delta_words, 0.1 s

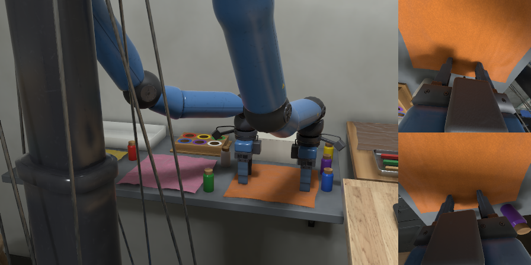R 306 546 1118, 0 100 0, 28 0 96, 56. L 133 543 1168, 1 100 0, -28 1 -96, 56. Base. Camera 1360, 0 33 95, 100 1 0

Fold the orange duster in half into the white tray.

R down 3 tipaway 0 L down 1 away 1 tipaway 0 B500500500
